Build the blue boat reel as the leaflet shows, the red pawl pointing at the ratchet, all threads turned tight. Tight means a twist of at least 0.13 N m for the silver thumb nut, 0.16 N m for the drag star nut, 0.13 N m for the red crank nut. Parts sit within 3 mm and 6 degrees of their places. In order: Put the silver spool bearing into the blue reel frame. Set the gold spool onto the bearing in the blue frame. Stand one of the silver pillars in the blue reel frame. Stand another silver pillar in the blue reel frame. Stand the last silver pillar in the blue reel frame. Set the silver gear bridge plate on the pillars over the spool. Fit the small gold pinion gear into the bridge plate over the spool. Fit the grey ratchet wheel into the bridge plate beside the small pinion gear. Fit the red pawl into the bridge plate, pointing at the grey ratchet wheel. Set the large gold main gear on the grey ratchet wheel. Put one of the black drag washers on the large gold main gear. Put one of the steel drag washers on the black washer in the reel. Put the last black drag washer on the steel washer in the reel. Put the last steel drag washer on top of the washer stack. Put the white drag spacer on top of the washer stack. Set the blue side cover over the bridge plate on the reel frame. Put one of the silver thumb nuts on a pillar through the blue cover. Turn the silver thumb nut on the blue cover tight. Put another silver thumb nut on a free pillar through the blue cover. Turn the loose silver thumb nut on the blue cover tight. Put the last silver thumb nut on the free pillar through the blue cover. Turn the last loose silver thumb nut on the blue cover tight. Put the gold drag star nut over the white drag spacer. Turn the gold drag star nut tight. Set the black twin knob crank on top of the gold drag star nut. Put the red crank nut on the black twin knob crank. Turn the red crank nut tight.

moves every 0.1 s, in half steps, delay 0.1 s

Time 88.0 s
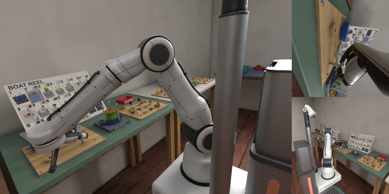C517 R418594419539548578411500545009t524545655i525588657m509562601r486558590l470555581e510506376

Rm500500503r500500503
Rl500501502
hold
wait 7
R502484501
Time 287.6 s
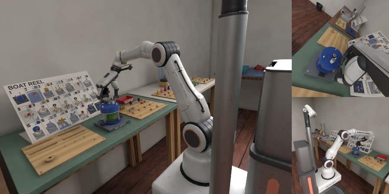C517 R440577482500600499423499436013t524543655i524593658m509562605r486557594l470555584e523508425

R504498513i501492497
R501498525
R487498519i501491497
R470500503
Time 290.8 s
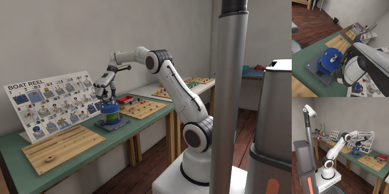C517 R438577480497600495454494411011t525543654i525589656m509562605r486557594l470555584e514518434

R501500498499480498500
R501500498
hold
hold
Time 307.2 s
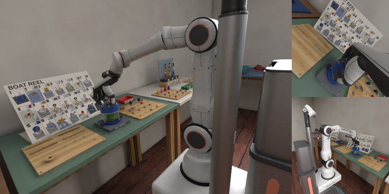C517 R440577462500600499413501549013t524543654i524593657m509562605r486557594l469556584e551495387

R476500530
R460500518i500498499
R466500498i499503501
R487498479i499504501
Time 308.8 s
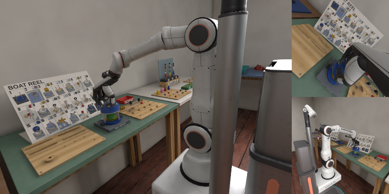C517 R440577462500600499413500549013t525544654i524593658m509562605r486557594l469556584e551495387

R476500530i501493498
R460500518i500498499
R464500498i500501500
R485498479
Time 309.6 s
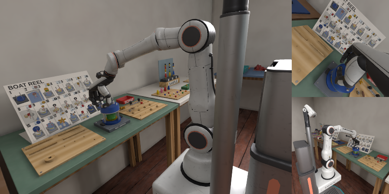C517 R431578460500600499413501549016t524539656i525589656m509562605r486557594l469556584e546495390

R527498473t503508498
R547498484t500502500
R542498502t498499500
R518498520
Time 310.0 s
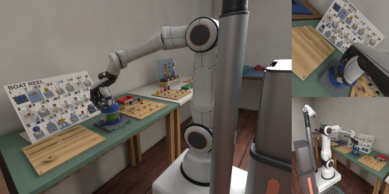C517 R437577456499600499413500549011t526545654i525592657m509562605r486557594l469556584e552495386

R506500527
R508500525
Ri499496499
Rt500499501i500494499
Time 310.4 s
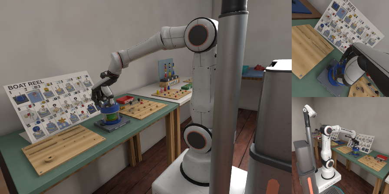C517 R438577459500600499413501548012t525544654i524594658m509562605r486557594l469556584e550495387

Ri500493498
R509500503
R521500506i501492497
R523500514i501491497
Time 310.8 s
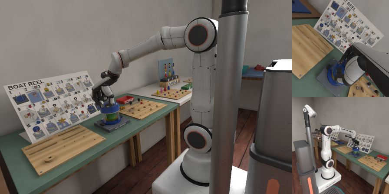C517 R439577460500600499413501549013t525543655i524594658m509562605r486557594l469556584e551495387

R506500525
R480500531i501491497
R461498522i500497499
R461500503i500503501
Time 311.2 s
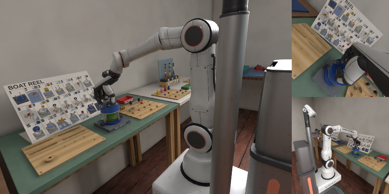C517 R436577466500600498413501549009t525543655i525585655m509562605r486557594l469556584e546495391

R482498482i499504501
R493498469i499504501
R483500470t504504499
R480500475t505505498
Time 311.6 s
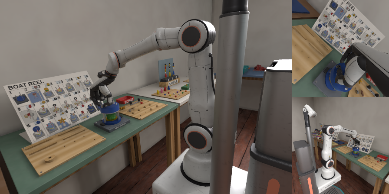C517 R433578462500600499413501549017t521538656i525589656m509562605r486557594l469556584e546495390

R495498470t505508497
R523498472t503509497
R543498483t500503499
R543498497t498499501
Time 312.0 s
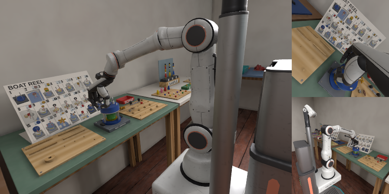C517 R435578456500600499413500549008t526546654i525590656m509562605r486557594l469556584e550495387

R524498516
R515500529t499498501i500497499
R524502530
R524502524i501493498
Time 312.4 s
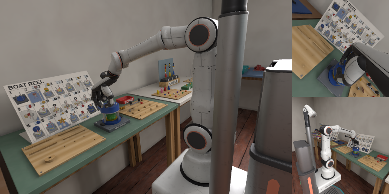C517 R439577460500600499412500548013t525544655i524596658m509562605r486557594l469556584e551495386

R505500530i501491497
R478500532i501492497
R461500522i500497499
R461500503i500501501
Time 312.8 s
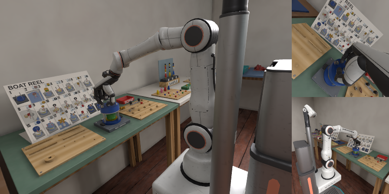C517 R436578466500600498413501549009t525544655i525587655m509562605r486557594l469556584e546495391

R482498482i500502501
R493498469
R483498470t504503499
R479498473t506505498
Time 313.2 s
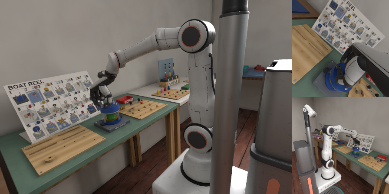C517 R433578462500600499413501549017t520538656i525589656m509562605r486557594l469556584e545495391

R497498470t506508497
R523498472t504509497
R543498483t500503499
R543498497t498499501
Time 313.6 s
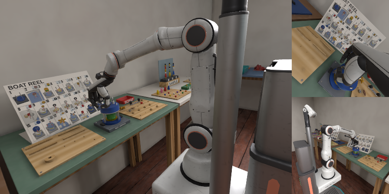C517 R435578456500600499413500549008t526546654i525589656m509562605r486557594l469556584e550495387

R524498516
R513500529i499498499
R522502533i499497499
R525502526t500499500i499495498
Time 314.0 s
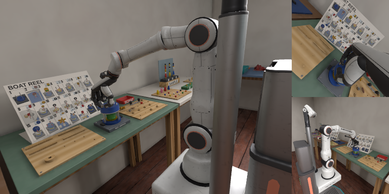C517 R439577460500600499412500548013t524544655i524595658m509562605r486557594l469556584e551495387

R505500530i500492498
R480500531i501493498
R461500522i500497499
R463498503i500501500
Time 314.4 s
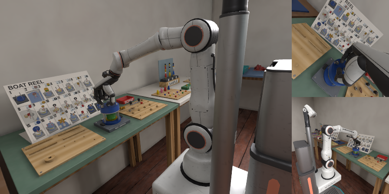C517 R436578466500600498413501549010t524543655i525588656m509562605r486557594l469556584e546495391

R482498482
R493498471
R483498470t505503499
R479498473t506505499
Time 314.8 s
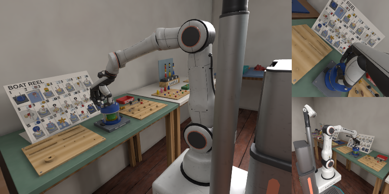C517 R433578462500600499413501549017t521537656i525589656m509562605r486557594l469556584e545495391

R496498468t506508498
R522498470t504510497
R543498483t500503499
R544500499t499499500
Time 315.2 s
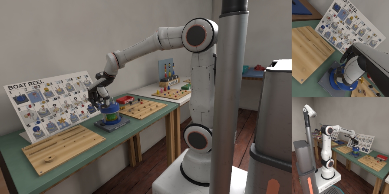C517 R435578456500600499413500549008t527546654i525589656m509562605r486557594l469556584e550495387

R526500515t498498501
R510500526
R508500525t499499500
R508502512i499495498
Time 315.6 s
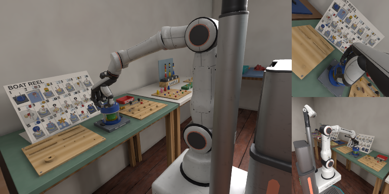C517 R438577459500600499412500548012t525544655i525594658m509562605r486557594l469556584e550495387

Ri500494498
Ri500493498
R509500502
R518500505i501492498
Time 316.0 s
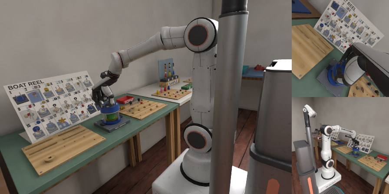C517 R438578460500600499413501549013t525543654i524593657m509562605r486557594l469556584e550495387

R524498511
R509500524i501490497
R486500531i501490496
R464500526
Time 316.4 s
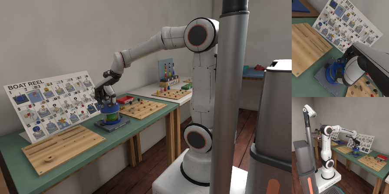C517 R439577465500600499413501549009t525543654i525585655m509562605r486557594l469556584e548495389

R461500508i500503500
R476498484i499505502
R493498471
R486498469
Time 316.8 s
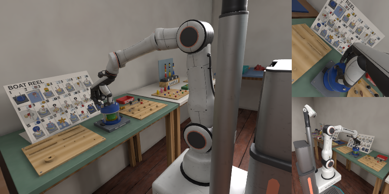C517 R434577464500600499413501548014t520540655i525589656m509562605r486557594l469556584e545495391

R477500473t506504499i500501500
R491498469t506507499
R518498470t505510498
R542498479t502505499
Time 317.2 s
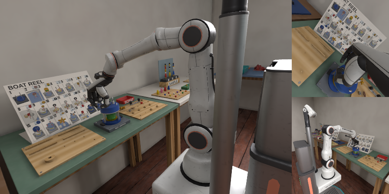C517 R433578457500600499413500549010t526545654i525589656m509562605r486557594l469556584e548495388

R544500495t499500500
R527498513t498498500
R514500527
R520500532
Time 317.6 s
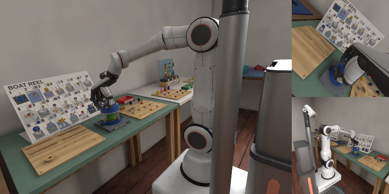C517 R437577457500600499412500548012t525544654i525594658m509562605r486557594l469556584e551495386

R527502527i499494498
R509500529i500492498
R485500532i501492497
R464500526i500496499
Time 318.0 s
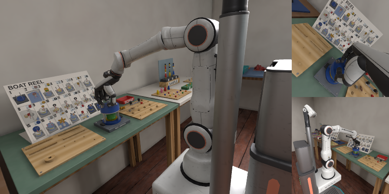C517 R439577464500600499413501549010t525544654i525588656m509562605r486557594l469556584e548495389

R461500508i500501500
R477498486
R493498471t501501500
R486498469t504502500
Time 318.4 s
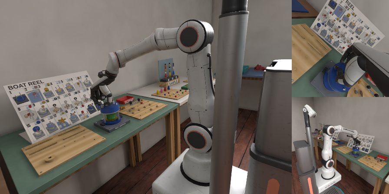C517 R434577464500600499413501548014t520541655i525589656m509562605r486557594l469556584e545495391

R477500472t506504499
R491500469t507507498
R517500468t505510497
R542496479t501504499
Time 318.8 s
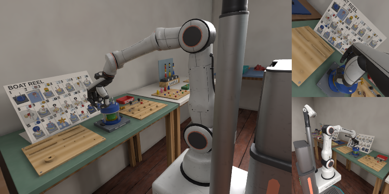C517 R432578457500600499413501549010t527545654i525589656m509562605r486557594l469556584e548495389

R546498494t499500500
R527498515t498498501
R512502526
R508502527
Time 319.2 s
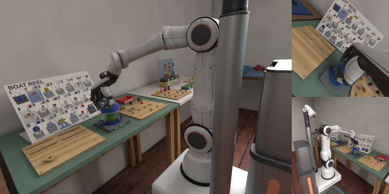C517 R437577457499600499412500548012t525544655i525593657m509562605r486557594l469556584e551495386

Ri499495499
hold
Ri500493499
R506500500
